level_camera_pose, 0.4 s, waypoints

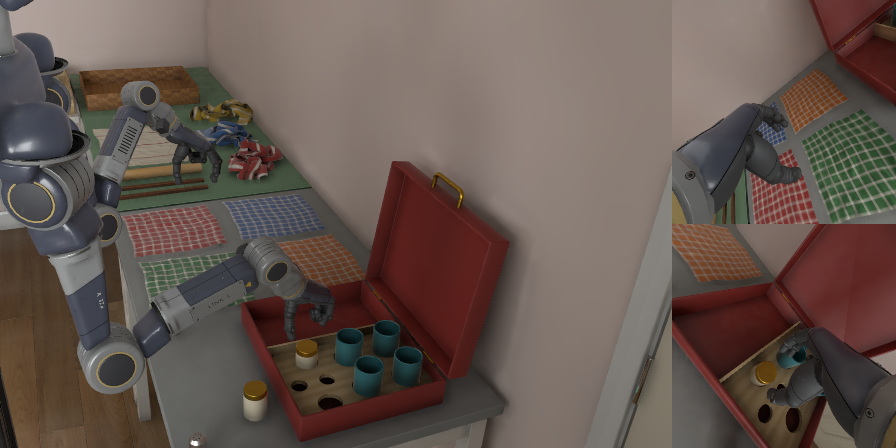R -15 824 1110, 1 100 1, 70 -1 71, 62, tips 15 8 124, 24 85 125, 7 86 125, -10 40 66, -21 39 60. L -300 690 1503, 0 100 0, -92 0 -39, 69, tips 14 -5 124, 24 -88 126, 7 -89 125, -10 -40 66, -21 -39 60. Base. Camera 952, 3 47 88, 100 -5 0
R496706527501600501570499571062t500500500i500500500m500500500r500500500l500500500 L425672626500600500408500461069t500500500i500500500m500500500r500500500l500500500 B500500500

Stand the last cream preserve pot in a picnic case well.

R487701515500600500570500572062l501500500 L425673626500600500408500461069 B501500500
